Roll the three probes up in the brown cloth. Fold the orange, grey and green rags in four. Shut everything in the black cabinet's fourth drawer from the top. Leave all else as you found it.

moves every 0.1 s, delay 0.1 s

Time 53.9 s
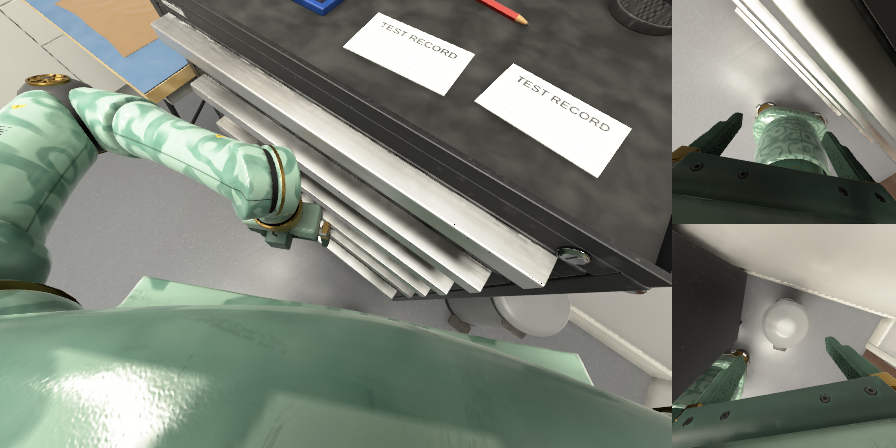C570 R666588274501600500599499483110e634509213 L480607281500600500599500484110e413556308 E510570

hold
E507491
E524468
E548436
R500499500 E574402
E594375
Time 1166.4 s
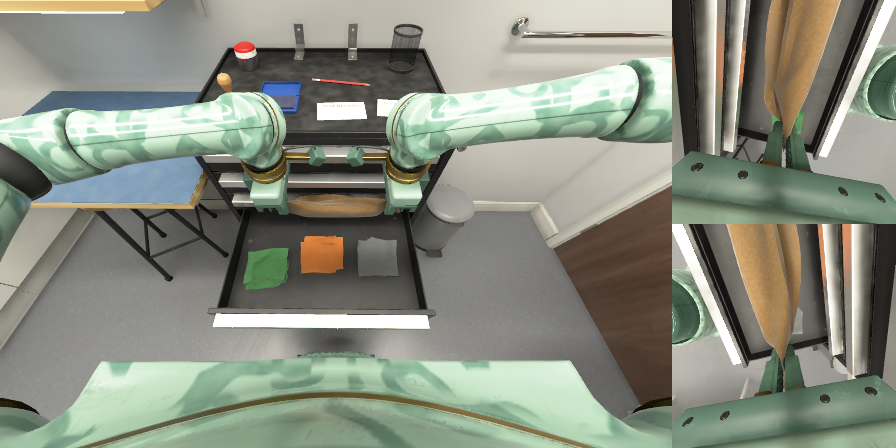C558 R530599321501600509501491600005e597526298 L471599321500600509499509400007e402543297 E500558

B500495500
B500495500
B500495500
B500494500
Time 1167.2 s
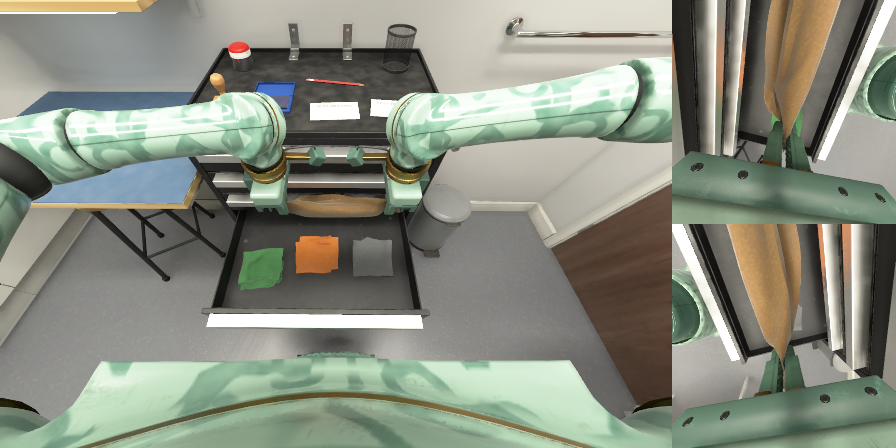C558 R530599321500600509501491600005e597526298 L471599321500600509499509400007e402543297 E500558

B500494500
B500495500
B500495500
B500495500
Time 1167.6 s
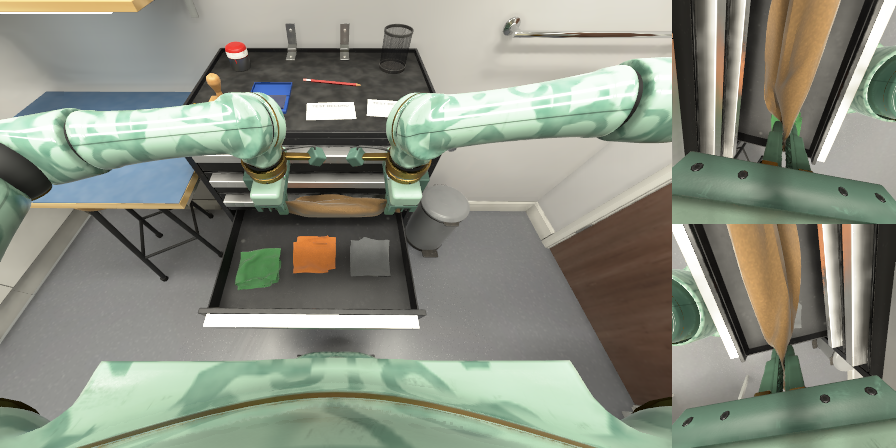C558 R530599321500600509501491600005e597526298 L471599321500600509499509400007e402543297 E500558

B500495500
B500495500
B500495500
B500496500
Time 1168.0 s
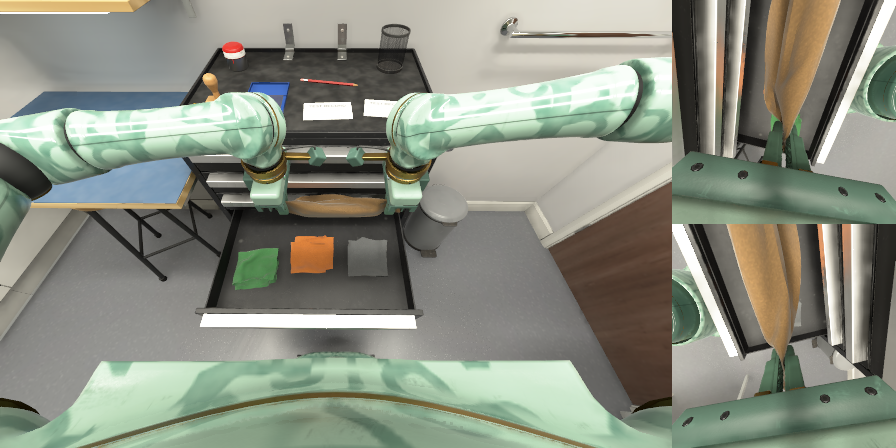C558 R530599321501600509501491600005e597526298 L471599321500600509499509400007e402543297 E500558

B500496500
B500497500
B500497500
B500497500
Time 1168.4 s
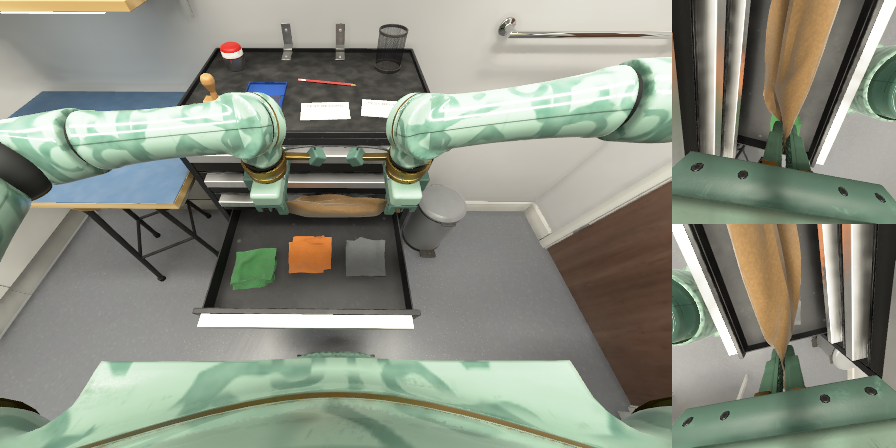C558 R530599321500600509501491600005e597526298 L471599321500600509499509400007e402543297 E500558

hold
B500498500
hold
hold
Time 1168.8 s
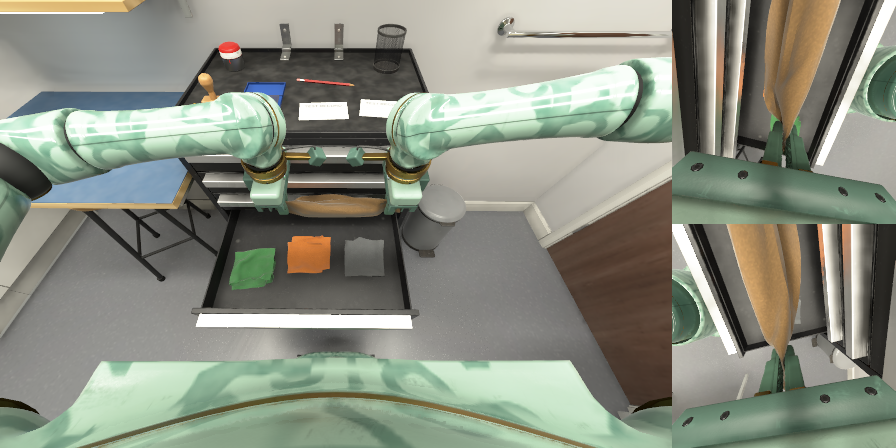C558 R530599321501600509501491600005e597526298 L471599321500600509499509400007e402543297 E500558

hold
hold
hold
R500500499 L500500499
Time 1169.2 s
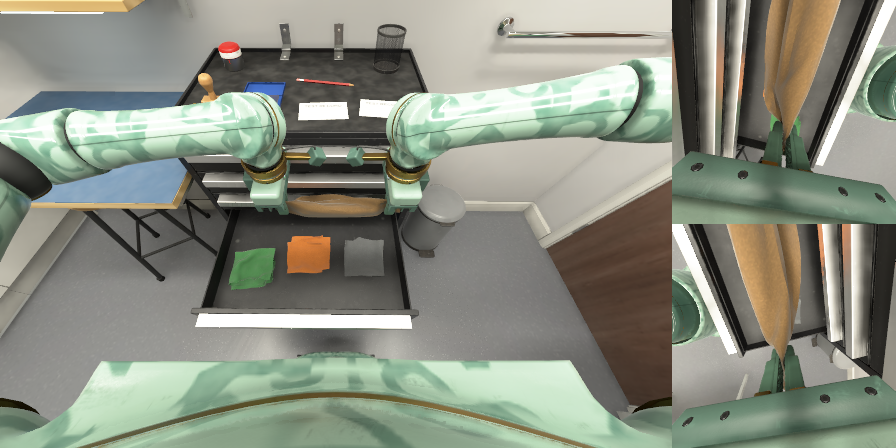C558 R530599321501600509501491600005e597526298 L471599321500600509499509400007e402543297 E500558

R500505497499500500500 L500505497499500500500
R499512494 L499512494
R498520491498500500500 L498520491498500500500
R498525488497500500500 L497525489497500500500
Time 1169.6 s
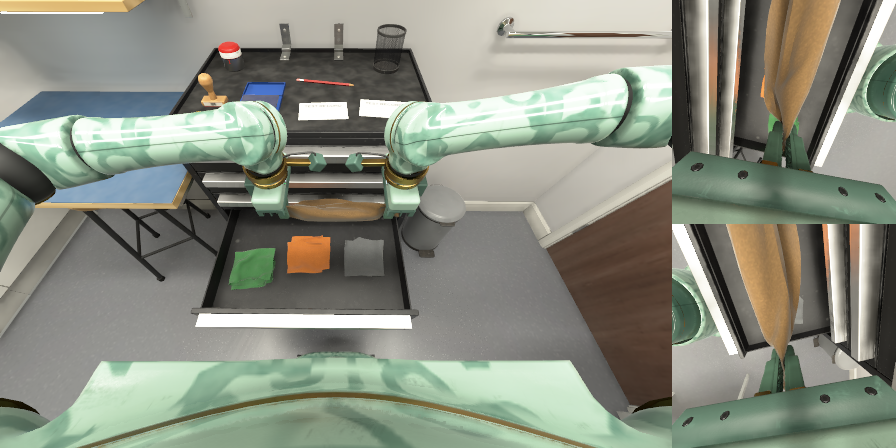C558 R529603319501600507501493600005e597528298 L471603320500600508499508400007e402545297 E500558

R498527487496500501500 L498527488496500500500
R498527487497500501500 L498528487496500500500
R498527487497500500500 L498528487497500500500
R498528486497500500500 L497528486497500500500
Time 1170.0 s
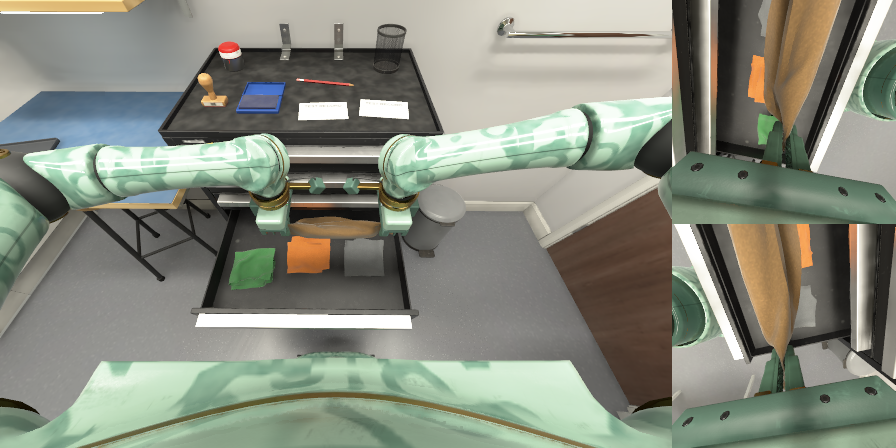C558 R528615314500600502501498600005e595535299 L470615315500600502499502400007e401552295 E500558

R497527486496500500500 L497527486496500500500
R497527485495500500500 L497527486495500500500
R498527485495500500500 L497527486495500500500
R498527485495501501500 L498527486495500500500
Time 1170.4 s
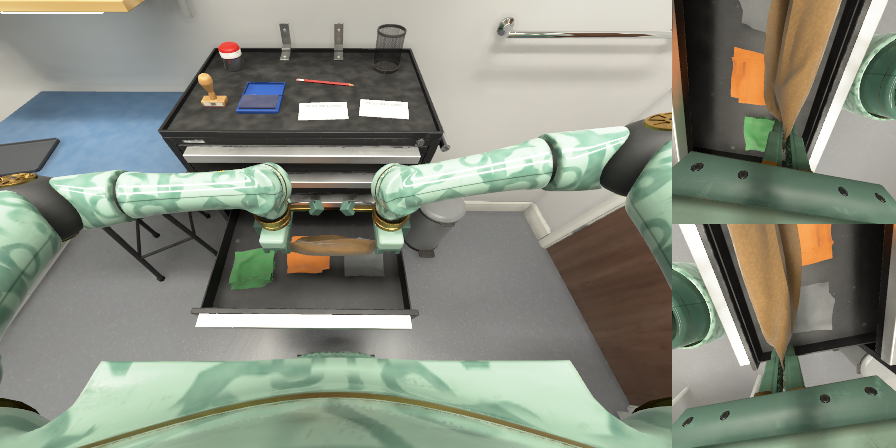C558 R527627308500600496501504600005e593543299 L469627309500600495499495400007e401559292 E500558

R498527486495501501500 L498527486495500500500
R498527486495500500500 L498527486495500500500
R498528487495500500500 L498528486495501500500
R498528488495500500500 L498528487495500500500
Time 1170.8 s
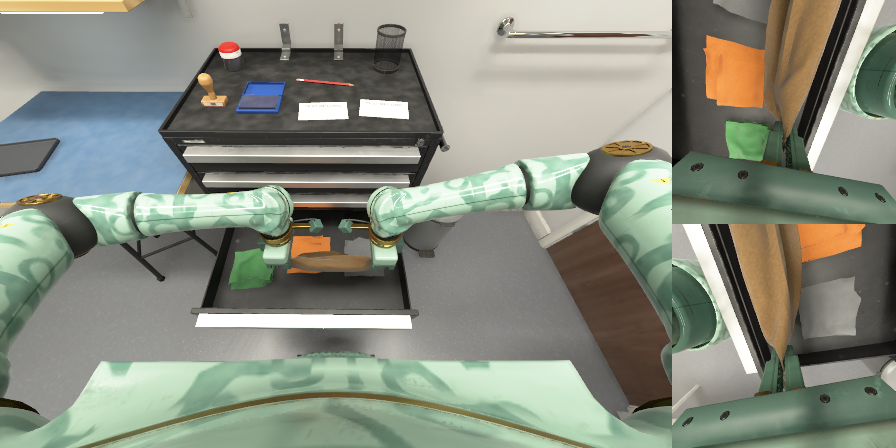C558 R526639302500599488501512599005e591552298 L468639303500599488499488401007e402566289 E500558

R498528489494500500500 L499528489494500500500
R499528489493500500500 L499528490493500499500
R499528490493500501500 L499528490493500499500
R499528491492500501500 L499528490493500500500
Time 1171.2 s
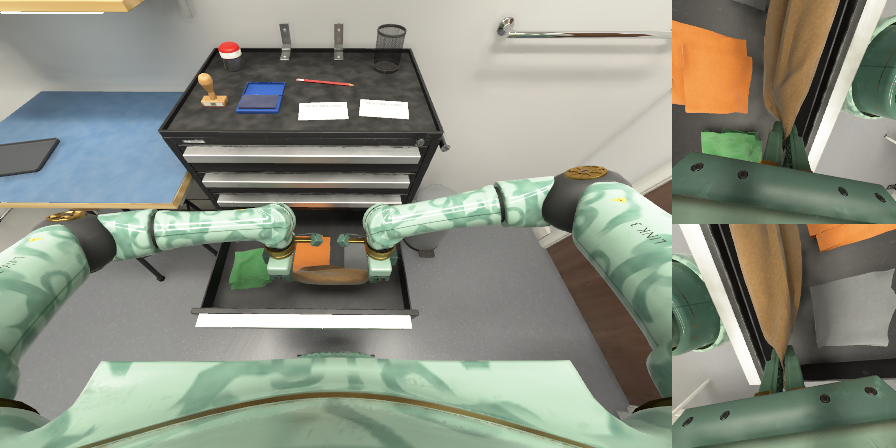C558 R526651298500598478501522598005e588561297 L467651299500598478499478402007e404573287 E500558

R499528492492500500500 L499528492492500500500
R499528493493500500500 L499529494492500500500
R499528495493500500500 L500528495493500500500
R500528496493500500500 L501528496493500500500
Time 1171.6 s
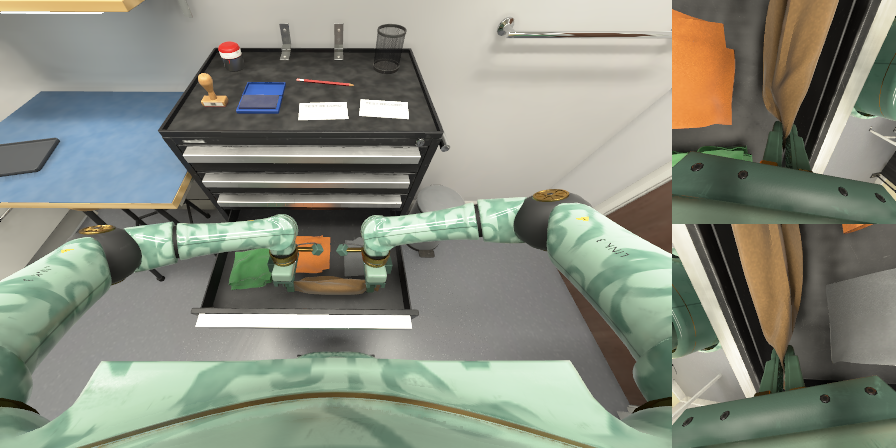C558 R525664295500594467501533594005e583570294 L467664296500594467498467406007e409579285 E500558

R501523498494500500500 L500523497494500500500
R500517499496500500500 L500516498496500500500
R499508499 L500508499
R500502499
